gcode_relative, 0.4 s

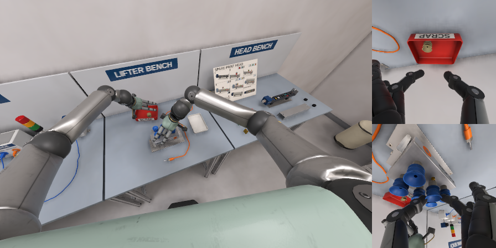R 556 57 161, 17 46 -87, -92 38 2, 26, tips 0 -23 144, 23 78 145, 0 20 146, -23 78 145. L 781 205 148, 54 -9 -83, 16 99 0, 40, tips 0 30 145, 23 -102 129, 0 -28 146, -23 -98 134. Base. Camera 130 -10 755, 60 -9 -79, -15 -99 0

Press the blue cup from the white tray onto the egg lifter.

T1 G91 G1 X0.2 Y-0.4 Z-7.8 A0.0 B0.0 C0.0 S9.9
T1 M100 (thumb) 0.0 10.8 -6.8
T1 M100 (middle) 0.0 -15.6 -12.6
T2 G91 G1 X-0.5 Y-0.2 Z0.5
